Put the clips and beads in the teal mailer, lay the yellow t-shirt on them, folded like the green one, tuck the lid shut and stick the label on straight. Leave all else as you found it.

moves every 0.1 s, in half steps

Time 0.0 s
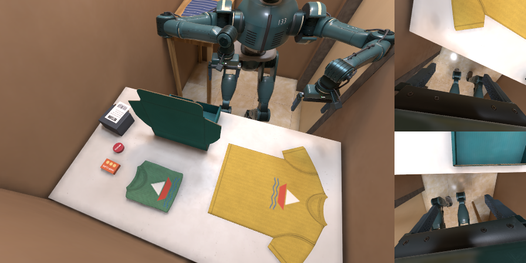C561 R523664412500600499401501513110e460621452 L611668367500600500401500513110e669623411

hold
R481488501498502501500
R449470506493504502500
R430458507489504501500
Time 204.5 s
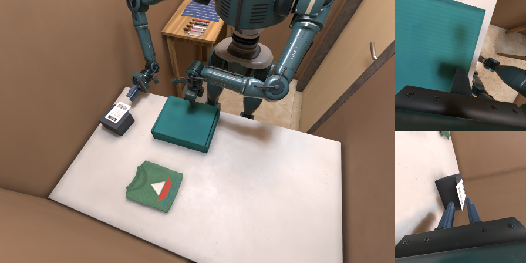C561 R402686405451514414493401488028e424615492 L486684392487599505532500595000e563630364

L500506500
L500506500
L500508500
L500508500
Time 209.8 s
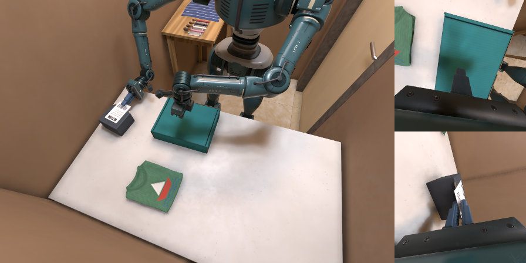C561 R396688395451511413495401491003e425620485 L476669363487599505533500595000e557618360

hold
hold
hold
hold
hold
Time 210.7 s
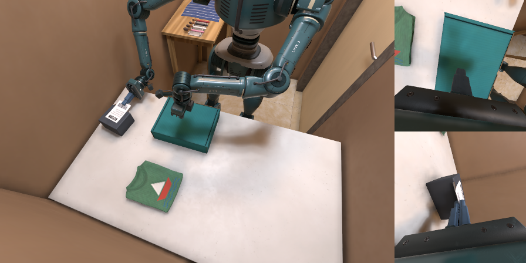C561 R396687396451510413495401491000e425619486 L476670363487599505533500595000e557618360

R504490509
R504492507
R505492505
R502492507
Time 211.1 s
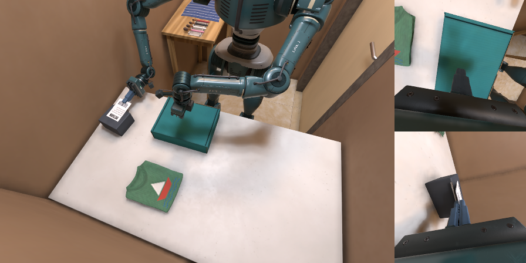C561 R397685397451510413495401491000e424618488 L476669363487599505533500595000e557618360

R502492507
R505494505
hold
hold
hold
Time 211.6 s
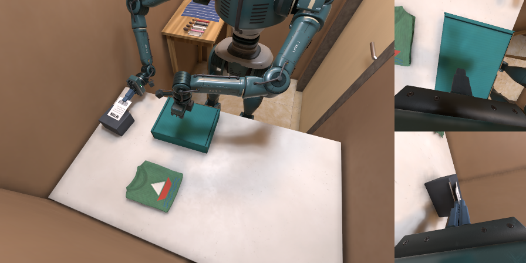C561 R398684398451510413495401491000e424616489 L476669363487599505533500595000e557618360

R507480504
R516460508
R525458508
R534466503500498500500
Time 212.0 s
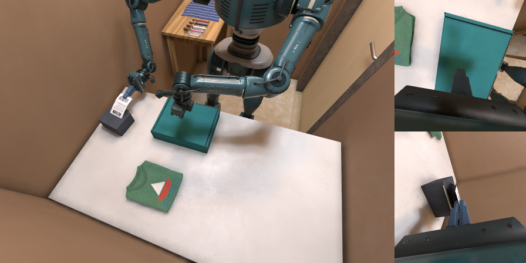C561 R400678400451511413495401491000e423612493 L476669363487599505533500595000e557618360

R542476496500496500500
R547486493500494500500
R551490493500494500500
R554492491500494500500
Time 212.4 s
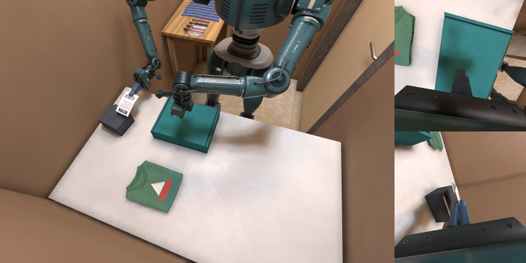C561 R411674399454511412495401490000e423610495 L476670363487599505533500595000e557618360

R554494489498494500500
R552494491498494500500e499506489
R552494491500494500500
R550492490500494500500
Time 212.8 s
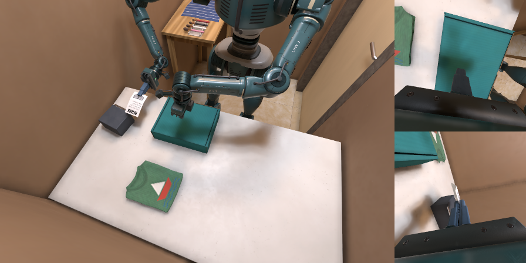C561 R423672397458511410495401490000e423612493 L476670363487599505533500595000e557618360

R533496494
hold
hold
hold
hold
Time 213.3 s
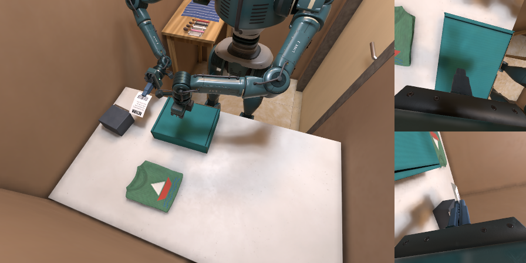C561 R427672396459511409495401491000e424613492 L476669363487599505533500595000e557618360

R526498494502498500500
R554496489504496499500
R566494486505496497500
R563494487505496497500
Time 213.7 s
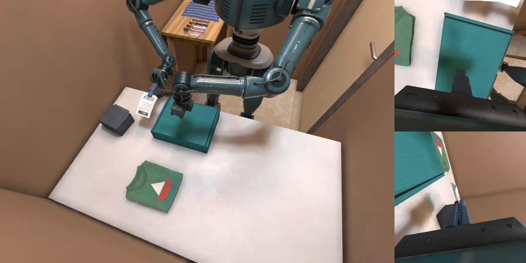C561 R436671394461513409495401488000e424615491 L476669363487599505533500595000e557618360

R561496487504496499500
R562496485504496499500
R562496485505496497500
R562496485507496498500e507524471
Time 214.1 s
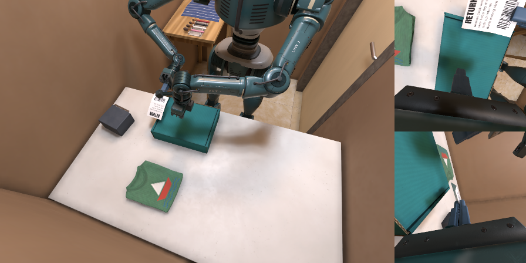C561 R450670391464517408494402484000e425620487 L476670363487599505533500595000e557618360

R563500481e509528465
R559502478504496499500
R558506476505496497500
R558506474
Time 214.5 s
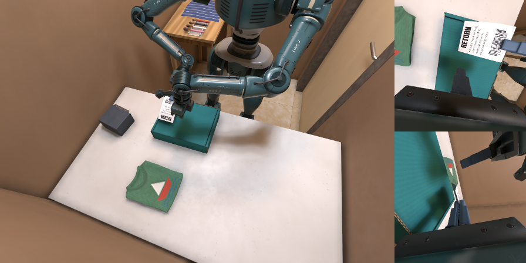C561 R463671386467521408493402480000e428627480 L476670363487599505532500595000e557618360

R560508474504498499500
R563510473504496499500
R558514474502496499500e528538456
R549518477e527534459
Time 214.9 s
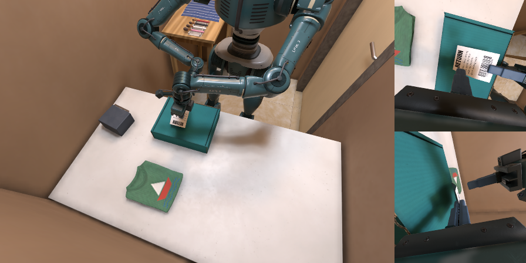C561 R476673380469524408493403477000e434636471 L476670363487599505533500595000e557618360

R530512487e518520478
hold
hold
hold
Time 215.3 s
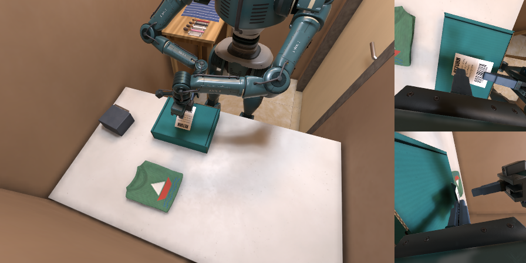C561 R480675379469524408493403477000e437639468 L476669363487599505533500595000e557618360

L500500500
R500500500
R500502500 L500500500499500498500
R500508500 L500502500
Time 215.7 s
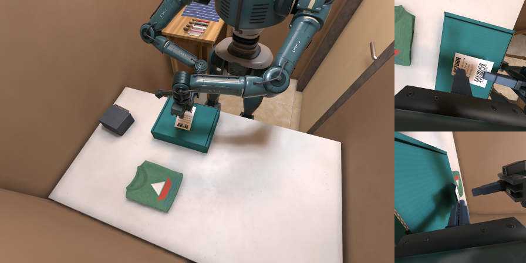C561 R480675379469524408493403477000e437639468 L476670363488599505532500595000e557618360

R500512500 L498504500
R500512500502502500500 L500506500500500498500
R500514502504502499500 L500508500
R500516506507500498500 L500514500499500496500
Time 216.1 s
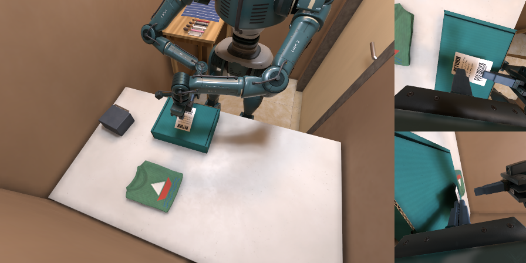C561 R480678379469526409492403475000e437640468 L476671362489599504532499595000e556618361

R502516509509500496500 L500520500498500493500
R504516507512500495500 L500522500496500491500
R503516505514500495500 L500522498496500491500
R501518504514500495500 L500524498498500491500
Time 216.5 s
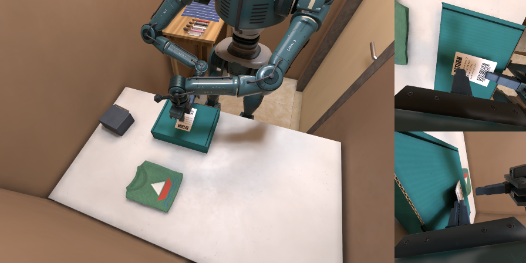C561 R481681380470534411489406468000e437640468 L476675362495600502532499595000e552618363

R501518504512500495500 L500524498498500491500
R501518502511500497500 L500520500498502493500
R500514502509500498500 L500514500497500495500
L500508500499500498500
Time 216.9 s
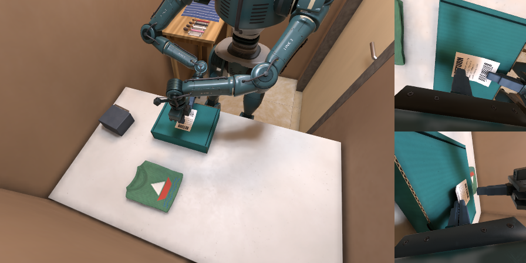C561 R481685381471542414486409460000e437639468 L475680362501600501533499595000e549619366

hold
hold
hold
L502514500
L501530502
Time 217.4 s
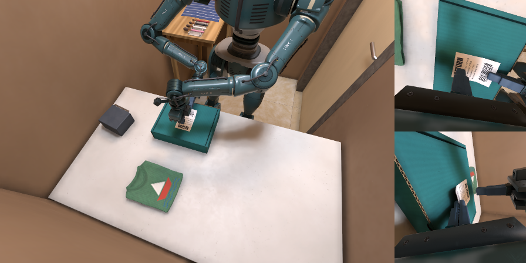C561 R481685381471542414486409460000e437639468 L476681362501600501533499594000e549619367

L501536504
L501532504
L501520502
hold
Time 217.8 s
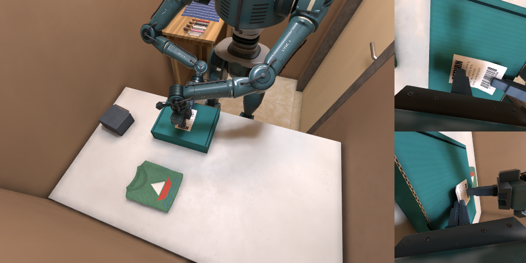C561 R481685381471542414486409460000e437639468 L476688363501600501533499594000e549622369

hold
L500500500502500500500
L500504500
L500506500
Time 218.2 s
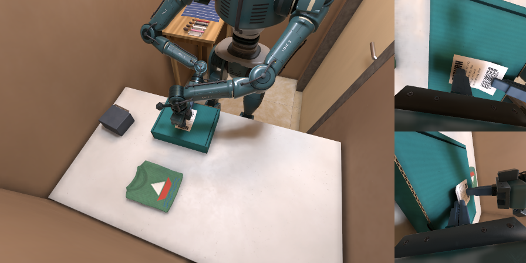C561 R481685381471542414486409460000e437639468 L476688363500600502533498594000e549622369

L500508500
L500508500
L500510500
hold
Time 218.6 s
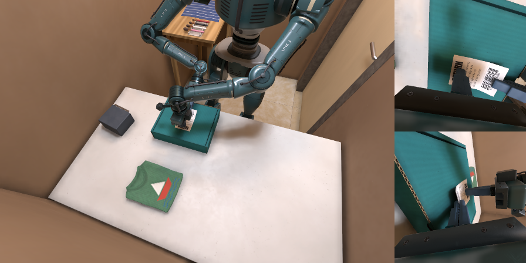C561 R481685381471542414486409460000e437639468 L476689363500600501533499594000e549622369

L500510500
hold
hold
R500498498
R499496498502500500512
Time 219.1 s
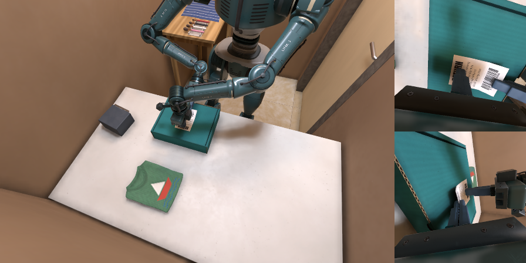C561 R481685381471542414486409460000e437639468 L476689363501600501533499594000e549622369

hold
R499498498500500500500
L500508500
hold
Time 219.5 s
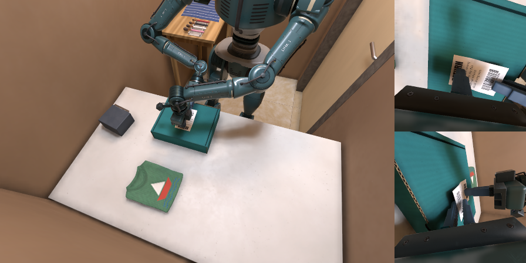C561 R481684381471543414486410460012e437639468 L476689363501600501533499594000e549622369

hold
R500500502
R503496513
R508490525
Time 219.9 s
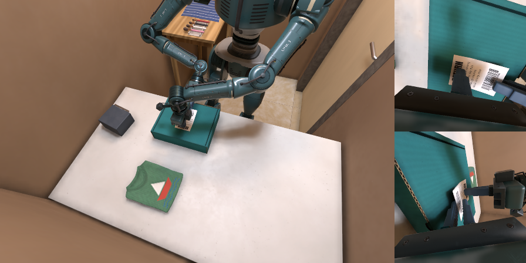C561 R481684382471543414486409460012e437639469 L476689363501600501533499594000e549622369

R512486534
R512486534e497496514
R507492522
hold
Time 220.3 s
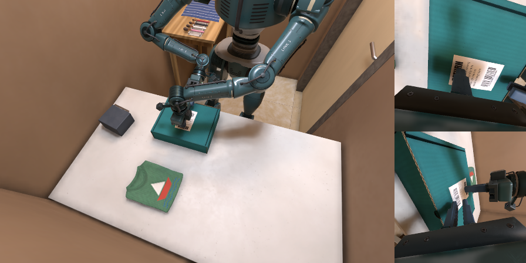C561 R483681388471543414486409460012e436638472 L476689363501600501533499594000e549622369

hold
hold
R484488514500498500509 L500504500
R467476531502494499520 L500500500
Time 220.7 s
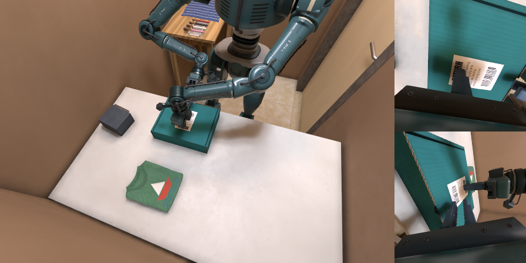C561 R481679391472543414487410459020e435637473 L476689363501600501533498594000e549622369

R459470541504492499500 L500494500
R457468540502492499520 L500490500500498500510
R456470536502494499500 L501490502500498500507
R455474532502494500519 L502494507500500500509
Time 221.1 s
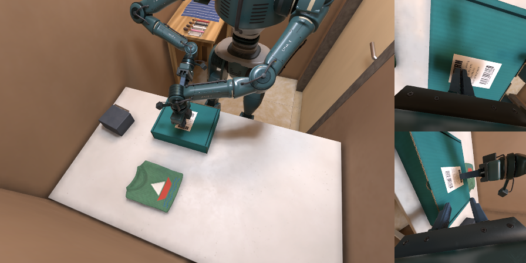C561 R472673399477545414488411456048e427623485 L476687363501600502532498595004e549622368

R451474531502494500500 L504496509
R449474530502494499520 L503498511500500500506
R449476530502494499500 L503498511
R451478529502494499523 L505498512500500500507
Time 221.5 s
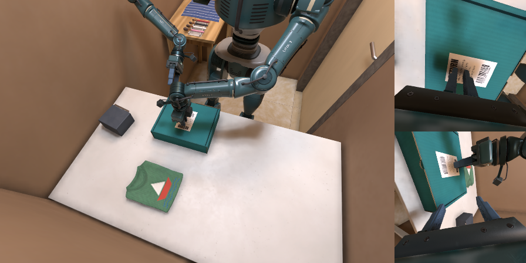C561 R460667406481547414490412454077e423607498 L477686366500600501532499595018e550623368

R450478526504492499500 L511500521
R444480525504492501528 L516506535500500500508
R440480524502492500500 L518508544
R445484521502492499500 L518508544
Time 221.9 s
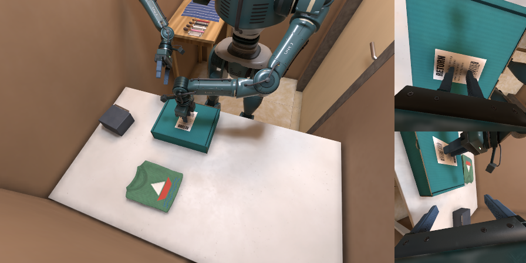C561 R448663412487549414493413451110e425591509 L480687374500600501532499595029e553625367

R465490514 L513506528
hold
hold
hold
